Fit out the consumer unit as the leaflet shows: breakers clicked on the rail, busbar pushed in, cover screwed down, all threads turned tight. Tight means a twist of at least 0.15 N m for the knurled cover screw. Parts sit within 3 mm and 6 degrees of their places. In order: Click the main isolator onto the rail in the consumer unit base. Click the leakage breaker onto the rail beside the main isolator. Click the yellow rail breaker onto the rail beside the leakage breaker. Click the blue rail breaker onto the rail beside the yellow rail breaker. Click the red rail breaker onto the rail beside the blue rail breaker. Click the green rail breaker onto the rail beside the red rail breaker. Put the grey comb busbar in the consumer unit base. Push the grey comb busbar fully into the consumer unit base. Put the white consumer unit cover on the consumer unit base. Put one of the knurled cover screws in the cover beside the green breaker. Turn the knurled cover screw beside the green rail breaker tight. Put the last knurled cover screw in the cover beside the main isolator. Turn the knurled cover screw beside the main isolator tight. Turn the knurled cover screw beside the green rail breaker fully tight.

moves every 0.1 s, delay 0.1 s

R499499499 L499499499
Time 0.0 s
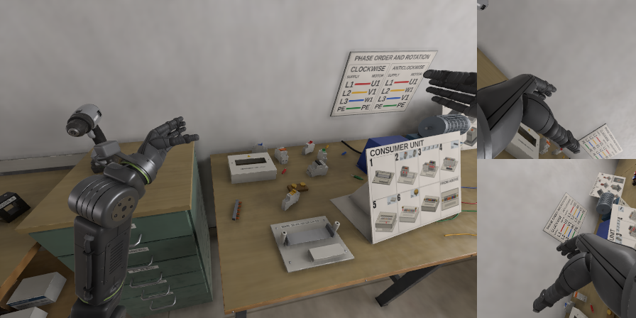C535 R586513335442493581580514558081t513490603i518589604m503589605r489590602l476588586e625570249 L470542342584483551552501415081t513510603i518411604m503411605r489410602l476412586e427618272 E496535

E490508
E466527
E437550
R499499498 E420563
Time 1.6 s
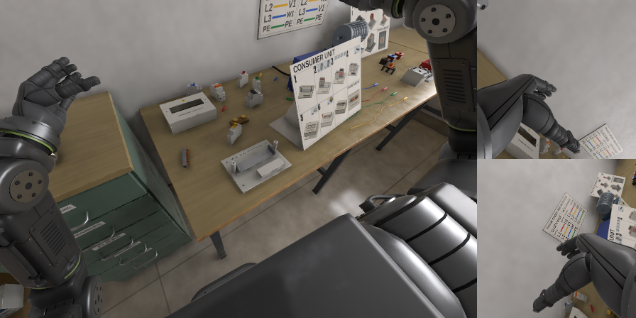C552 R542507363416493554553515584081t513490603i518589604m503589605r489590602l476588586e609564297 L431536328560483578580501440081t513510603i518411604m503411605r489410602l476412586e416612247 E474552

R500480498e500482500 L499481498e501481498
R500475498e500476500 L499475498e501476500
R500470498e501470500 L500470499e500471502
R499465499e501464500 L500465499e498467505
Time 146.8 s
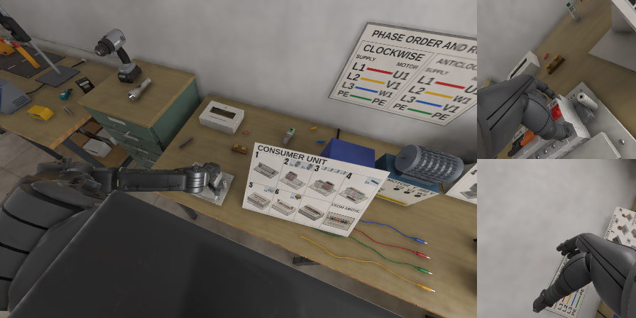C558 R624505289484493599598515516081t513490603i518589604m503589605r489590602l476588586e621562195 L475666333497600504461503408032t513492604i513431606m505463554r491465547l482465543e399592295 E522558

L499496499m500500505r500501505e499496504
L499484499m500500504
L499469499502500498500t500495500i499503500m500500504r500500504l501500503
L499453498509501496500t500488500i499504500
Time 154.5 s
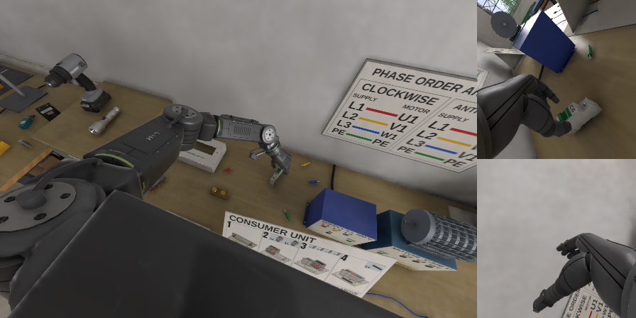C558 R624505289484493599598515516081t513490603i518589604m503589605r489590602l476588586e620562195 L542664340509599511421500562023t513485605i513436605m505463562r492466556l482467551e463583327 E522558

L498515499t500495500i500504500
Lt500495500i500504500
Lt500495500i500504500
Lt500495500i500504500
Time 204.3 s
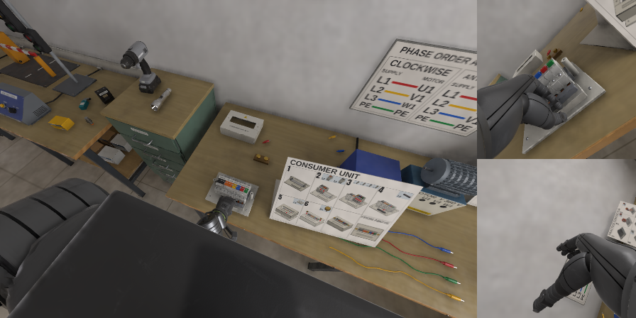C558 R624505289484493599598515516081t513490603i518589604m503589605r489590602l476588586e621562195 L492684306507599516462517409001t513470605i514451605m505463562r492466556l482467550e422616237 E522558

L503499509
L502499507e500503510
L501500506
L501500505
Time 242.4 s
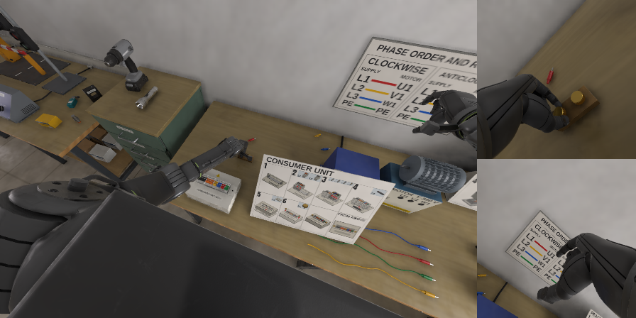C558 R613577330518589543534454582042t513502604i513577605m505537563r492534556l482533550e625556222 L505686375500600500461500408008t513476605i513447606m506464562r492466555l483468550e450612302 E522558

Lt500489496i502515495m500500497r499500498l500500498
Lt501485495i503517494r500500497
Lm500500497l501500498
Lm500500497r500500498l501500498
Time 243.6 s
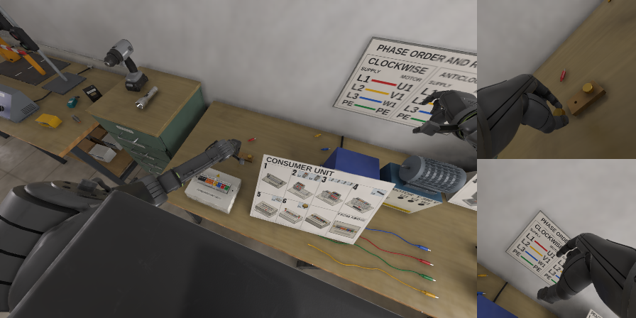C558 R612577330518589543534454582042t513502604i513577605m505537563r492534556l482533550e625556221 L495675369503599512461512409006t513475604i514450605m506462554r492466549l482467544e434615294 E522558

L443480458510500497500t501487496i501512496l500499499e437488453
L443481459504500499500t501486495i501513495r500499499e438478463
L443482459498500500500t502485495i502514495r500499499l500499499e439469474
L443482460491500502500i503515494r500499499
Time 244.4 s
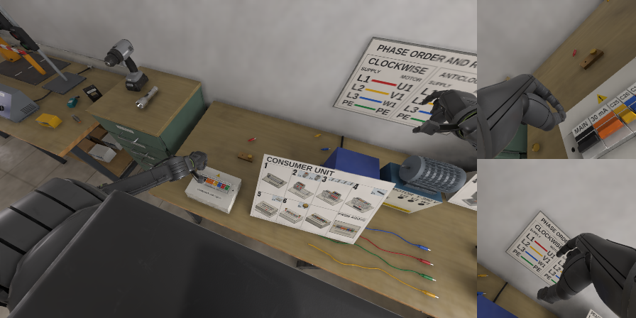C558 R613577331518589543534454582042t513502604i513577605m505537563r492534556l482533550e625556222 L460664345502600508461509408000t513469603i514456604m505464558r492466551l482467546e396599276 E522558

Lt500496500i501504500
L495499496t500494500
Lt500495498i501505498
Lt501489496i502511496m500500498r500500498l501500498
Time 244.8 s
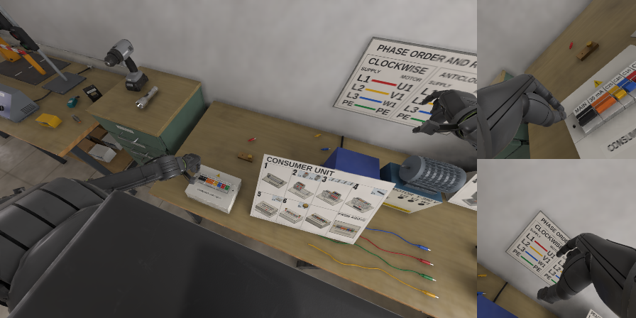C558 R613577331518589543534454582042t513502604i513577605m505537563r492534556l482533550e625556222 L456664341501600502461502408000t513466605i514457606m505464562r492466555l482467550e390591277 E522558

Lt502484494i503517493m500500497
Lt502484494r500500497
Li502515493m500500497l501500498
Lt502492498i501505498r500500498
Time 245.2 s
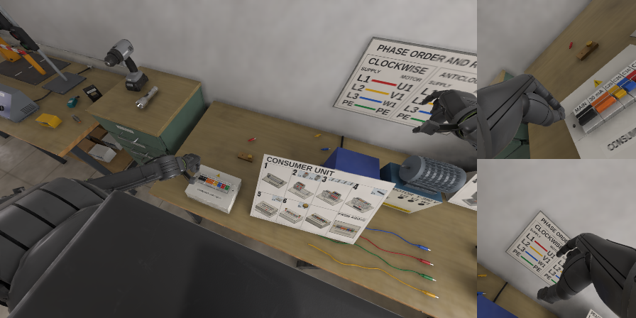C558 R613577331518589543534454582042t513502604i513577605m505537563r492534556l482533550e625556222 L456664341501600502461502408000t511466604i514460605m505464559r492466553l482467548e390591277 E522558

Lt502490497i501506497m500500498r500499498l500500498
Lt504483494i503515494m500500498r500500498
Lm501500497r500500498l500500498
Lt503484494r500500498
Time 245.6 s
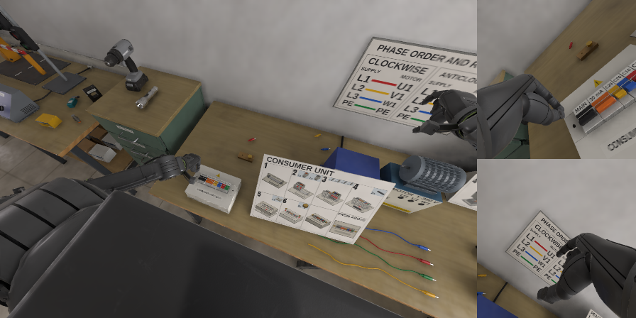C558 R613577331518589543534454582042t513502604i513577605m505537563r492534556l482533550e625556222 L456664341501600502461502408000t511464604i514458605m505464556r492466551l482467546e390591277 E522558

Lt502496499i500502499m500499499r500499499l500499499
Lt503495499i500502499m500500502r500499501l500499501
Lt504486495i502512495m500500503
Lt504483493i503516493m500500501r500499500l500499500
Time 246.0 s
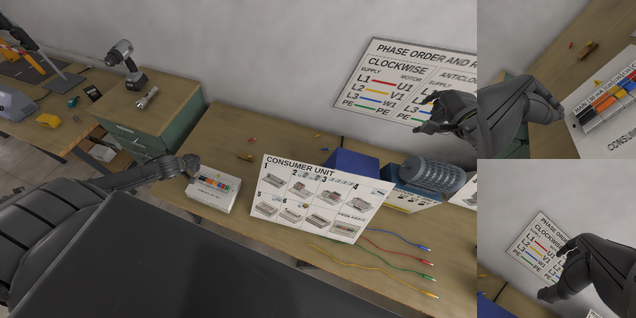C558 R613577331518589543534454582042t513502604i513577605m505537563r492534556l482533550e625556222 L456664341501600502461502408000t510465605i514457605m505463556r492465550l482466545e390591277 E522558

Lm500499498r500499498l500499498
Lt504487495i500513494m500500497
Lt505487495i501514494m500500498r499499498
Lt506487495i502514494m500500498l500500499
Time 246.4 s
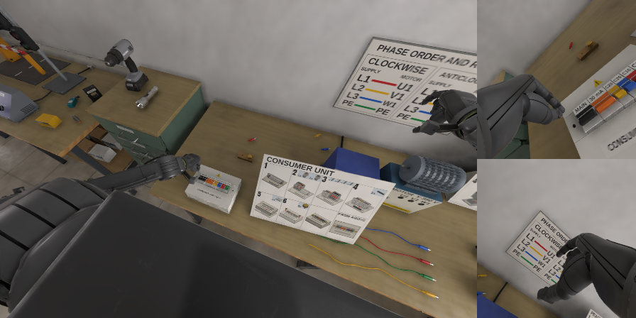C558 R613577331518589543534454582042t513502604i513577605m505537563r492534556l482533550e625556222 L456664341501600502461502408000t508462603i516459605m506463555r492464549l482465544e390591277 E522558

Lt506488496i501512495m500499499
Lt505503502i498496502m500500502r500501502l500501502
Lm500501505r500502504l501501504
Lm500501506r500502505l501501505
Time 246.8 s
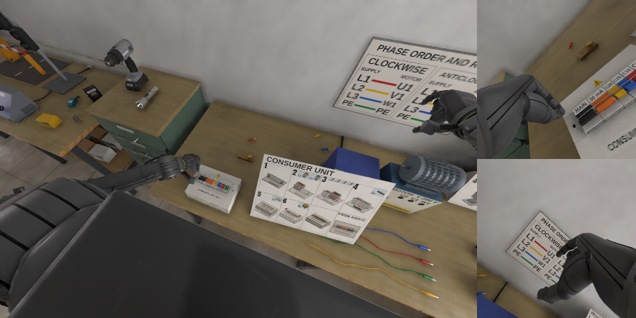C558 R613577331518589543534454582042t513502604i513577605m505537563r492534556l482533550e625556222 L456664341501600502461502408000t507463604i515461604m506463555r491465549l482466544e390591277 E522558

Lm500500505r500501504l501501504
Lm500500504r500500503
hold
Lr500500501l500500501
Lr500500501
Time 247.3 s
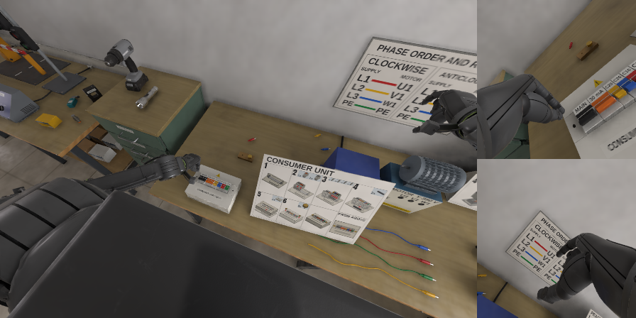C558 R613577331518589543534454582042t513502604i513577605m505537563r492534556l482533550e625556222 L456664341501600502461502408000t507464604i515460604m506464562r491466555l482467550e390591277 E522558

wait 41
L495492490502500500500
L488483480503500501500t506503501i499494502
L480472467505500501500t505512501i498485502
L475465458506500502500t506515500i498478501
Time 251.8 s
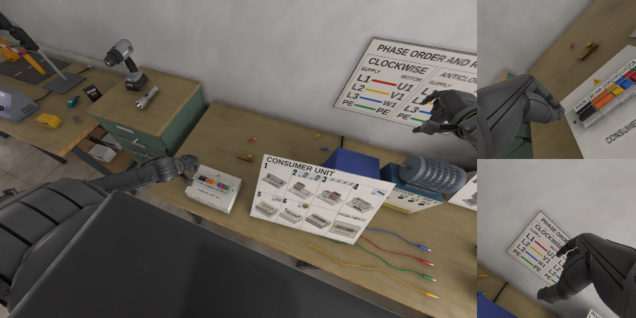C558 R613577330518589543534454582042t513502604i513577605m505537563r492534556l482533550e625556222 L453661338500600504461504408000t508465605i514458605m506464562r491466555l482467550e388589275 E522558

L472460452507500502500t503518499i499480500
L472458450508500502500i499485498e479459441
L473460452507500502500i500494499e496481409
L473463456507500503500t500503500e524508376
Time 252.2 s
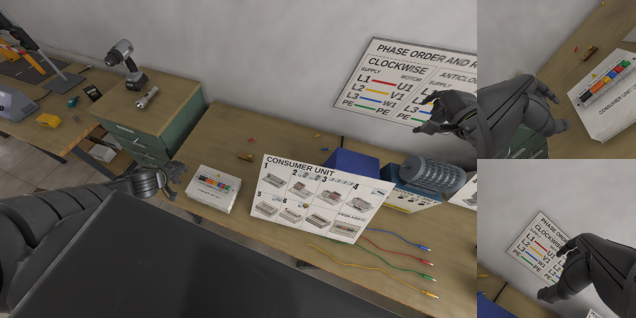C558 R613577331518589543534454582042t513502604i513577605m505537563r492534556l482533550e626556222 L446649324500599511461510409021t513483604i513436606m506464562r491466555l482467550e380576264 E522558

L467465462507499503500i500501500e555525360
L457468469508499503500e576529369
L448474481509499503500e573524403
L443487500509500501500e549520450
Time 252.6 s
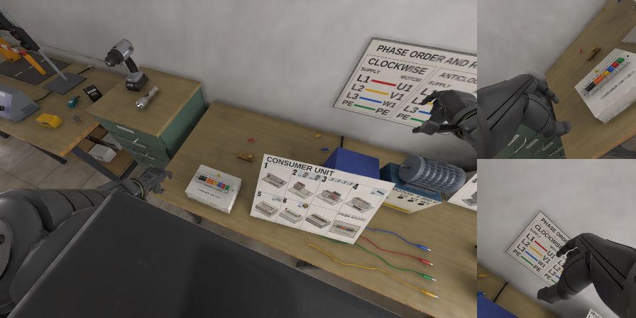C558 R613577331518589543534453582042t513502604i513577605m505537563r492534556l482533550e625556223 L435638314498598518461516409023t512485604i513436606m506464562r491466555l482467550e390580225 E522558

L446501522507500499500e525527491
L460515542505500497500e514543523
L477524555504500494500e508551543
L492530562503500493500e503548555
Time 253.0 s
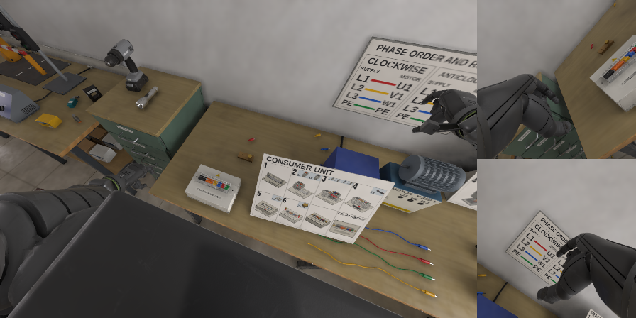C558 R613577331518589543534454582042t513502604i513577605m505537563r492534556l482533550e625556223 L420638321499597525461523411023t512485604i512436606m506464562r491466555l482467550e402587216 E522558

L500532564503500493500e498539561
L504532563502500493500e493528564
L504530559502500493500e491519561
L503525550501500494500e493513553
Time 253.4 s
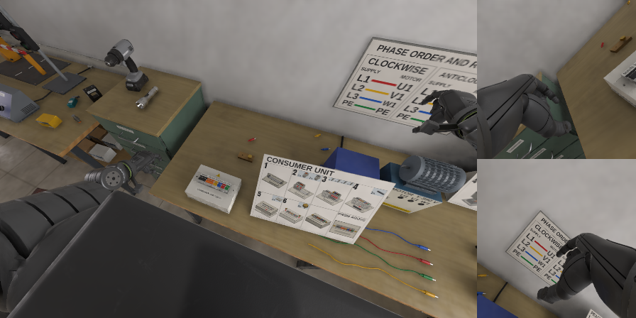C558 R613577331518589543534454582042t513502604i513577605m505537563r492534556l482533550e625556223 L420648341507596527462528412023t512485604i512436606m506464562r491466555l482467550e401601233 E522558

L502519538501500496500e497509541
L501511523e500506525
hold
L500501503501500500500
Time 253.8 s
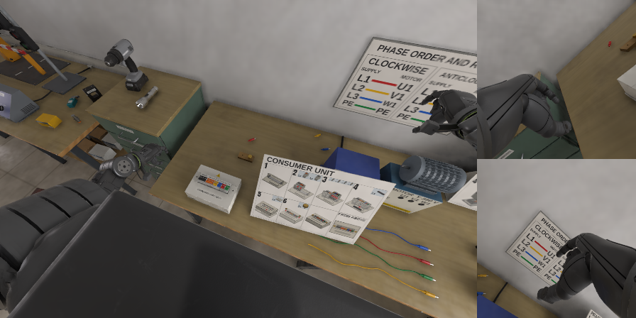C558 R613577331518589543534454582042t513502604i513577605m505537563r492534556l482533550e626556222 L421654352512595528464530412023t512485604i512436606m506464562r491466555l482467550e400604247 E522558

hold
hold
hold
L510501507500505503500
L520502515501510507500
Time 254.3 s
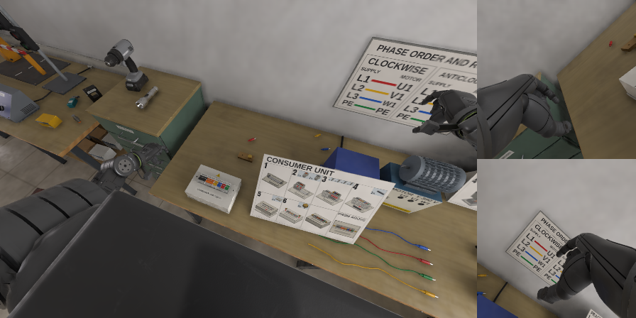C558 R613577331518589543534454582042t513502604i513577605m505537563r492534556l482533550e625556222 L421655353512595529464531412023t512485604i512436606m506464562r491466555l482467550e400605248 E522558

L534504527501517511500
L544505535500522514500
L552507541496526514500
L554506544492528513500e512499578
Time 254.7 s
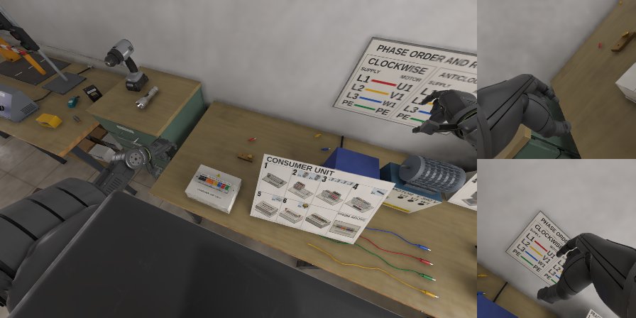C558 R613577331518589543534454582042t513502604i513577605m505537563r492534556l482533550e625556223 L430656360507596528448527419023t512485604i512436606m506464562r491466555l482467550e400606259 E522558

L553506544486529510500e522496586
L550505543482529507500e534494589
L543502538482525504500
L535500530484520503500
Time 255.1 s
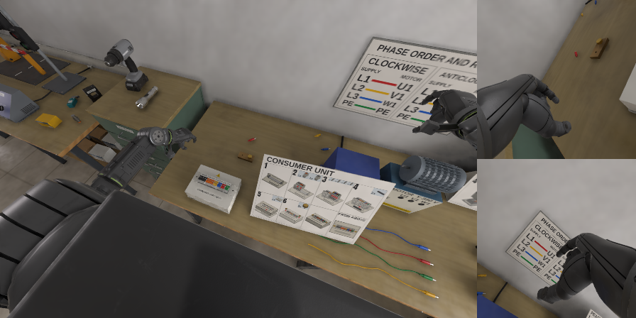C558 R613577331518589543534454582042t513502604i513577605m505537563r492534556l482533550e625556222 L446660373501599514424510436023t513485604i512436606m506464562r491466555l482467550e406605283 E522558

L523498519490513501500
hold
L505497502498503500500
L501498499
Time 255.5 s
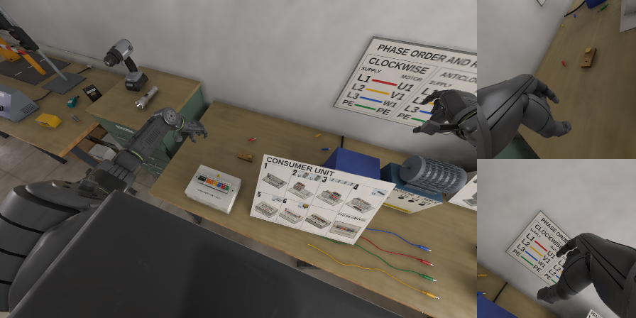C558 R612577330518589543534454582042t513502604i513577605m505537563r492534556l482533550e625556221 L455660380500600500413500450023t513485604i512436606m506464562r491466555l482467550e416603300 E522558

hold
hold
hold
hold
